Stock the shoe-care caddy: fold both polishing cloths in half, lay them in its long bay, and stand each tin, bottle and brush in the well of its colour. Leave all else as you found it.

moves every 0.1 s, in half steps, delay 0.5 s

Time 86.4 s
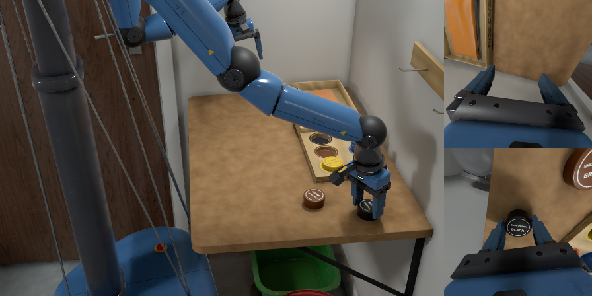C532 R582708505511599507443500582054e504615512 L512672652518598501402518492093e427633627

R481486593502476501500
R480498600502472501500
R477500600500472500500
R479498599500474500500
R477498598502474501500
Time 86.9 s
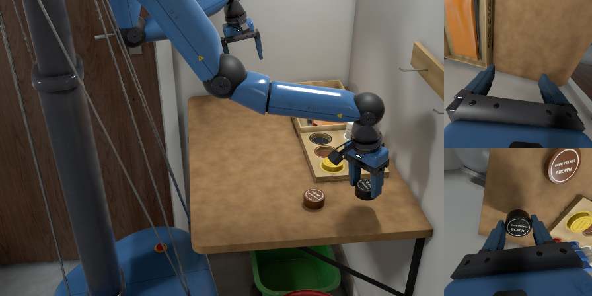C532 R580695515511599508435501576054e495622517 L511672652518598501402518492093e427633627

R477496598503472500500
R479496599501472498500
R480496597500474500500
R480498597502474501500
R479498599502472501500
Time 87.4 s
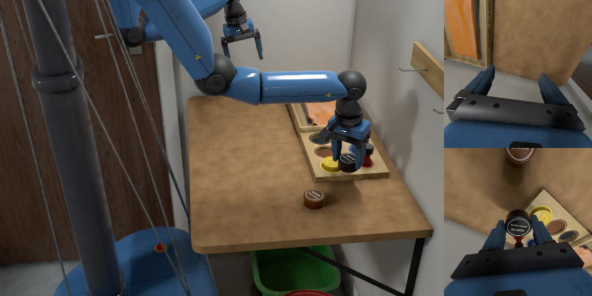C532 R574695543508599510418500557054e491624526 L512672652518598501402518492093e427633627

R478498596500472500500
R480506590500476500500
R482518581500478500500
R487530550501486498500
R494534518
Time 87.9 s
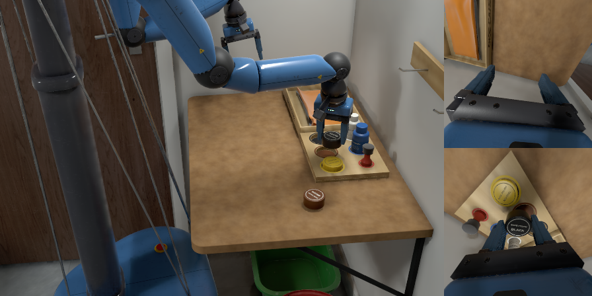C532 R568695570505599513406500534054e491623536 L512672652518598501402518492093e427633627

R499522502502500501500
hold
hold
hold
R500500500
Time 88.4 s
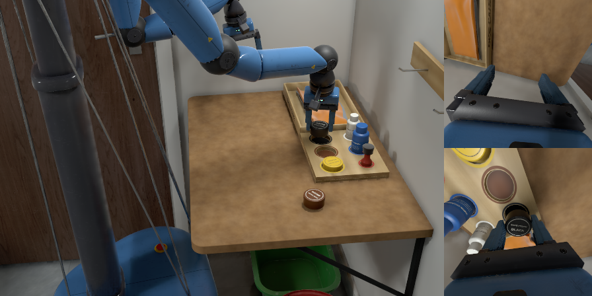C532 R564701587503599513402501518054e494619544 L512672652518598501402518492093e427633627

R504502498
R508502496
R508504496
R505506496
R501508498
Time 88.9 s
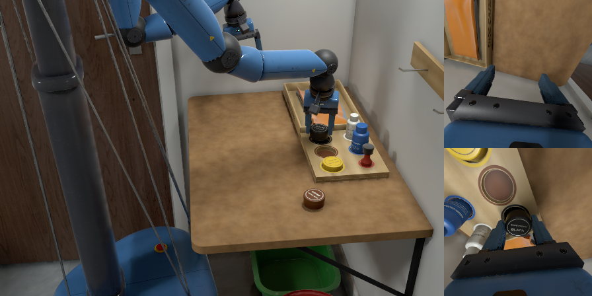C532 R564702587502599513402500518054e495619544 L512672652518598501402518492093e427633627

R500510500
R498510499
R500510500
R500510500
R500508500
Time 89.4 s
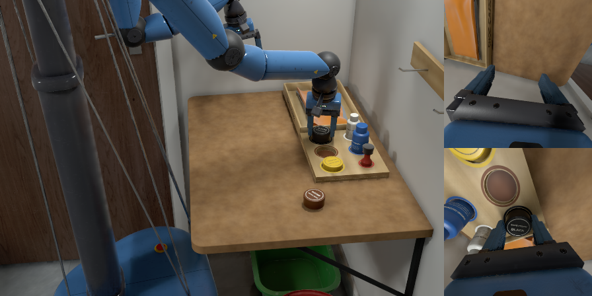C532 R565703586502599513402500518054e497617545 L512672652518598501402518492093e427633627

hold
hold
R500500500500500500510
hold
hold
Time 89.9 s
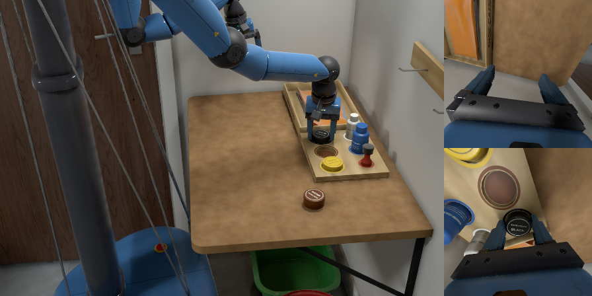C532 R565706586502599513402500518054e498616545 L512672652518598501402518492093e427633627

hold
hold
hold
R498498499
R498482499
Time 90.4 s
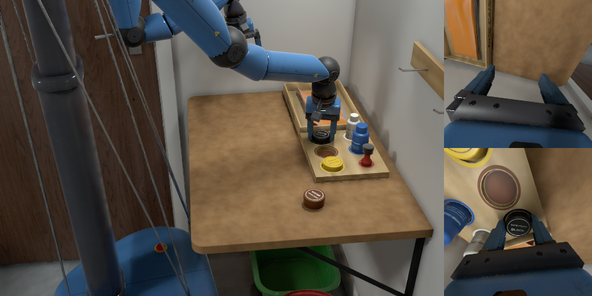C532 R565706586503599513402500518054e499616546 L512672652518598501402518492093e427633627

R498462493
R491462461497504500500
R482476424496508502504
R478488406496510502500
R477496400494510501506
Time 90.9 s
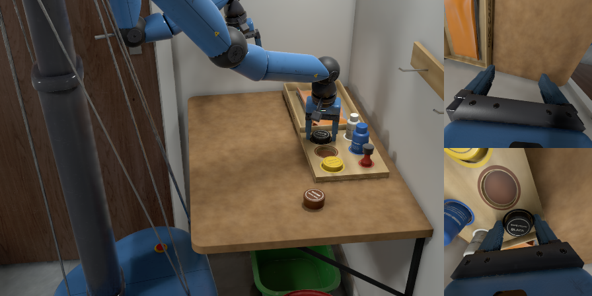C532 R565705586503599513402500518064e497617545 L512672652518598501402518492093e427633627

R476502398493510502500
R476502398493512502500
R476500398493512502500
R475500399493510502505
R477500400494510501500
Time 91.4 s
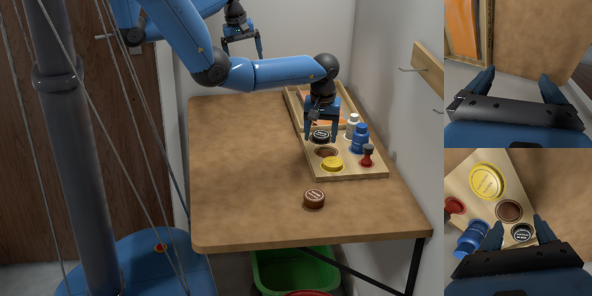C532 R561699567503599510403500525070e486625534 L512672652518598501402518492093e427633627

R478500399494512501500
R477500400493512502500
R477502403493510502500
R484512428496508502500
R490524460496504502503
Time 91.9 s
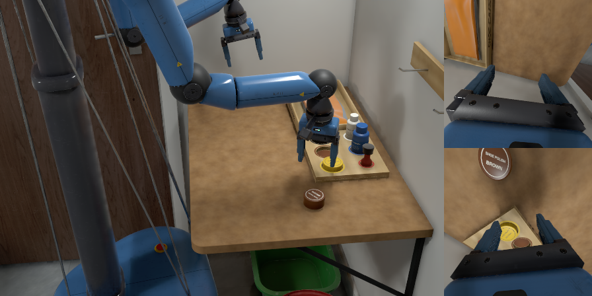C532 R555699539502600504406500535075e475630525 L512672652518598501402518492093e427633627

R496520482
hold
hold
hold
hold
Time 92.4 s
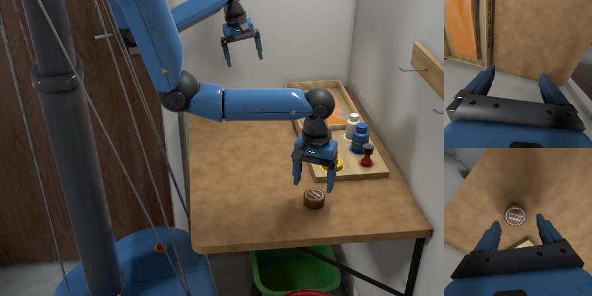C532 R550702517500600500410500543075e471631520 L512672652518598501402518492093e427633627

hold
R503514500
R506526499502502501500
R504528498
R501524498
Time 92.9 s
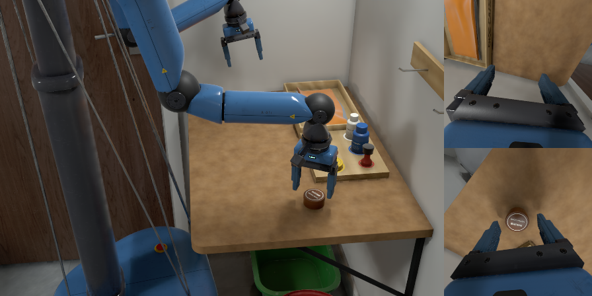C532 R550702517500600500410500543078e471631520 L512672652518598501402518492093e427633627

R500514500
hold
hold
R500498500500500500460
R500500500500500500460
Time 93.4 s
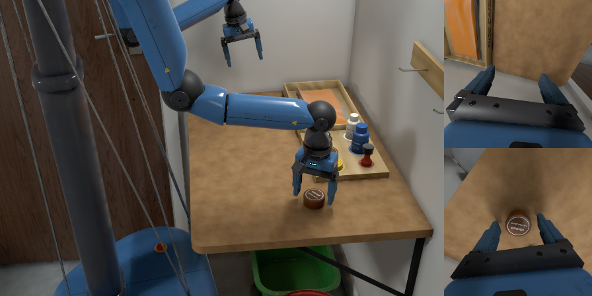C532 R550708516499600500410499543078e473631520 L512672652518598501402518492093e427633627

R500500500500500500460
hold
R500498500500500500460
R500498500500500500460
R500496500500500500490
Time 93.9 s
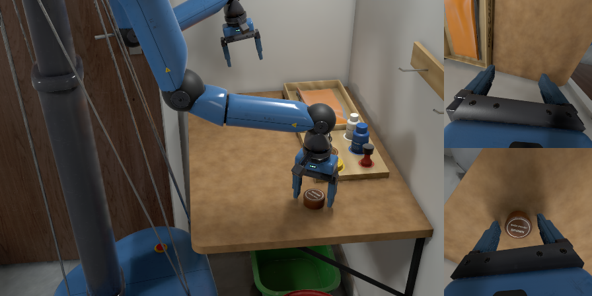C532 R551709516500600500410500543078e473631520 L512672652518598501402518492093e427633627

R500476500501500498490
R501454506501500498490
R508442529
R518444556499500502500
R526464579
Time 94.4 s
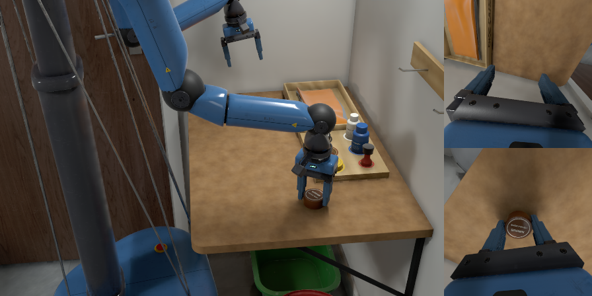C532 R551709516499600500410499543054e473631520 L512672652518598501402518492093e427633627

R529486594
R530496600
R533496600
R531496598
R529498599
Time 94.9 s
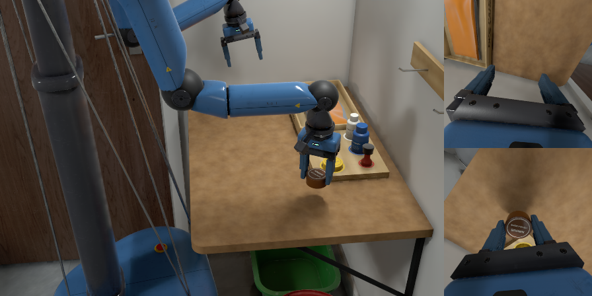C532 R554696528500600500410500544054e475630523 L511672652518598501402518492093e427633627

R528506596
R528514586
R518526553
R506534519
R500524503
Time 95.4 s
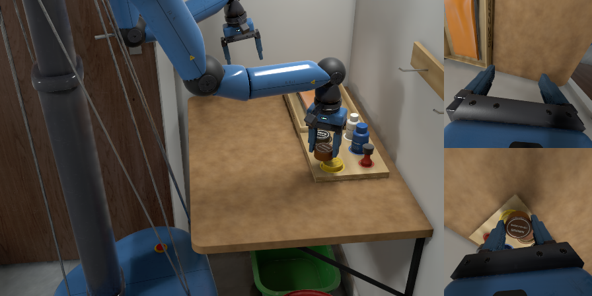C532 R563695555500600500410500544054e487625532 L512672652518598501402518492093e427633627

hold
hold
R498500499
hold
R499502502
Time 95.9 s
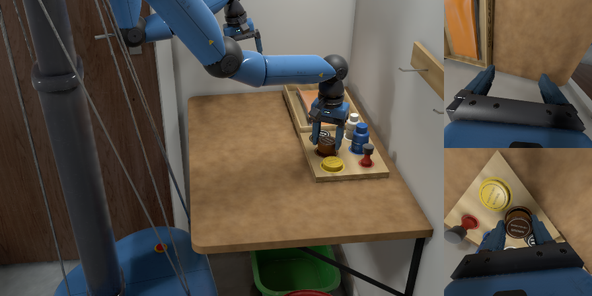C532 R567702568500600500410500544054e496619539 L512672652518598501402518492093e427633627

R497504500
R497506500
R498510499
R500510500
R500510500
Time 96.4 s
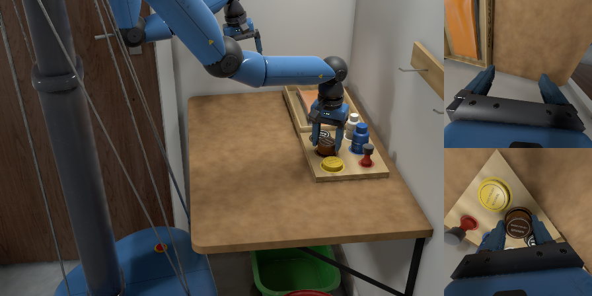C532 R566702568500600500410500543054e496619539 L512672652518598501402518492093e427633627

R500510500
R500510500
R500508500
hold
R500500500
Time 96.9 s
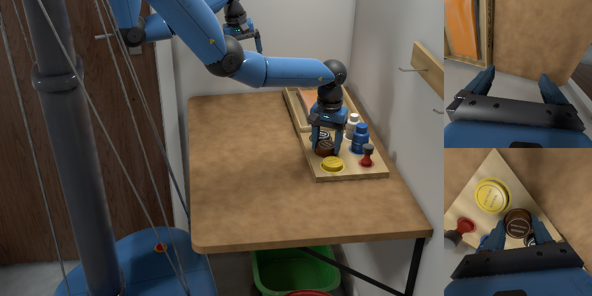C532 R566705568500600500410500543054e497619540 L512672652518598501402518492093e427633627

hold
hold
R500500500500500500510
hold
hold
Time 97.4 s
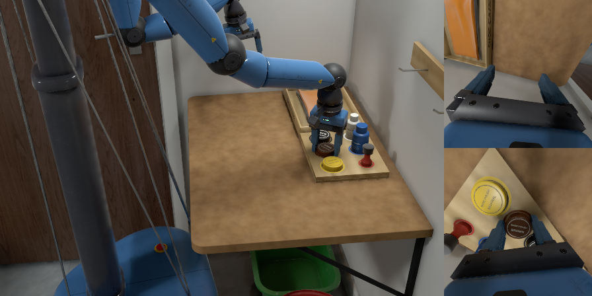C532 R566707568500600500410500543054e497618540 L512672652518598501402518492093e427633627

hold
hold
hold
R499488502501502498500
R497464500
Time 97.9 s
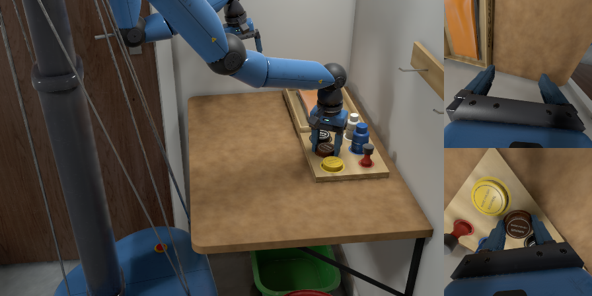C532 R566707568500600500410500543064e498618540 L512672652518598501402518492093e427633627

R490450500504510495504
R481450498507522488500
R474456498510528483507
R473464500513530482500
R473468500512530484511
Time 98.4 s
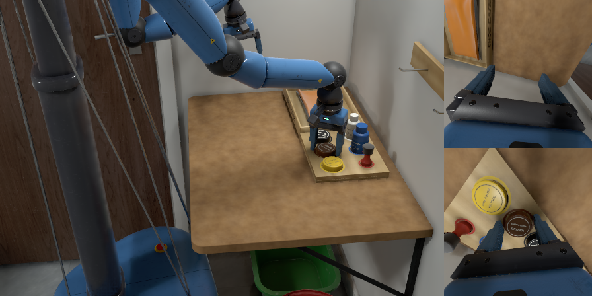C532 R566703568500600501410500544064e495620539 L512672652518598501402518492093e427633627

R476470499510530483500
R476470499510532483503
R474470498512532484500
R474468498513530482504
R475468496513530482500
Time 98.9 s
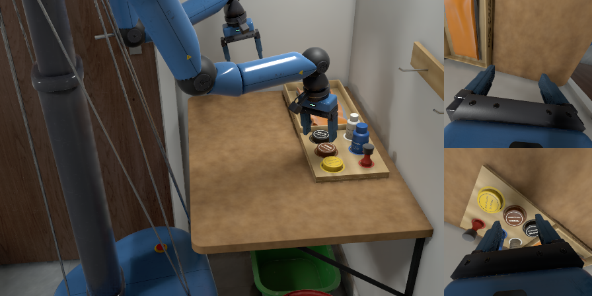C532 R560692568516598508425507565075e477629532 L511672652518598501402518492093e427633627

R475468496512530484504
R475468496510530483500
R477468498512530481503
R474470498512530484500
R475468496512530484504
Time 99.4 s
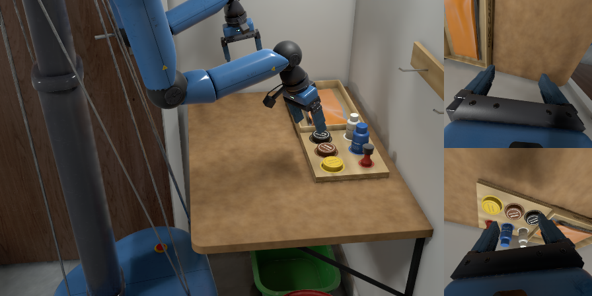C532 R553683567535593512449509586082e460633526 L512672652518598501402518492093e427633627

R476468495510528483500
R478472496509524484500
R484480498508520489500
R491488498505512494500
hold
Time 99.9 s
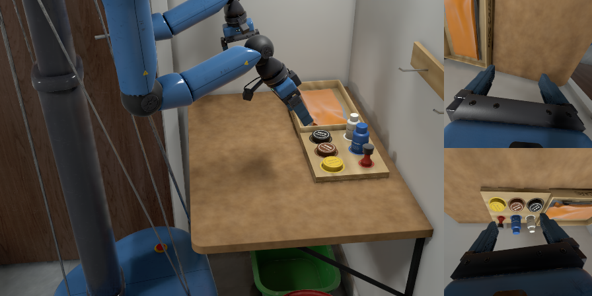C532 R546674567553584509477504597093e448633519 L512672652518598501402518492093e427633627

hold
R500500500500500500500
hold
hold
hold
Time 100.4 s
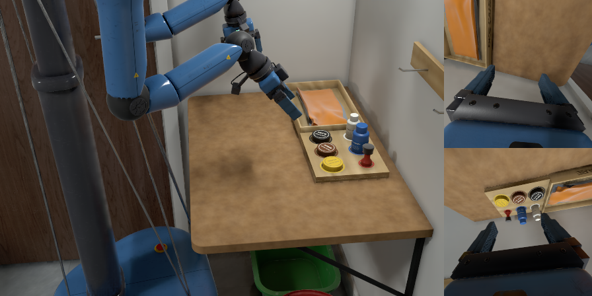C532 R542669566561579505492500600093e443633515 L512672652518598501402518492093e427633627

hold
hold
hold
hold
hold
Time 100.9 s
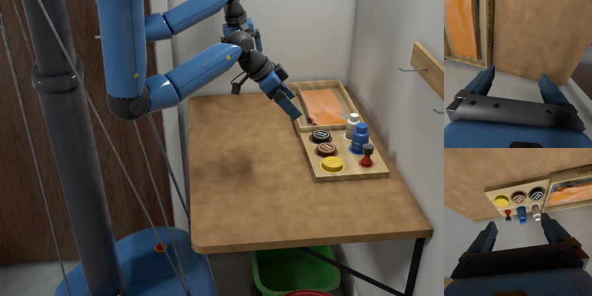C532 R542669566561579505492500600093e443633515 L512672652518598501402518492093e427633627

hold
hold
hold
hold
hold
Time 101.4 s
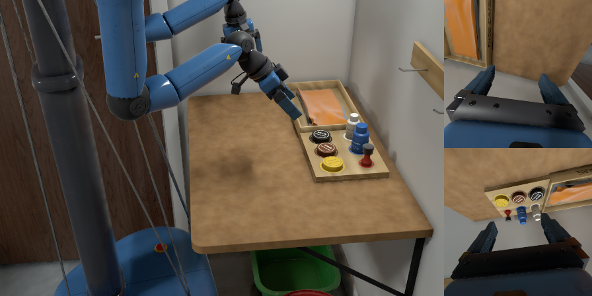C532 R542669566561579505492500600093e443633515 L512672652518598501402518492093e427633627

hold
hold
hold
hold
hold
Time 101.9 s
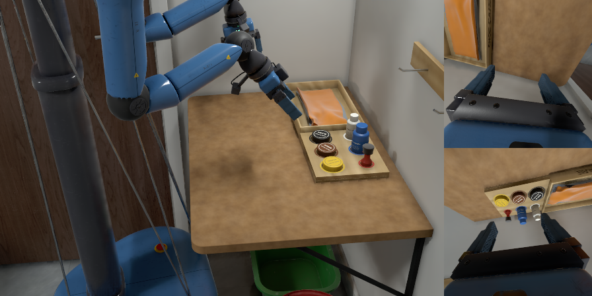C532 R542669566561579505492500600093e443633515 L512672652518598501402518492093e427633627

done
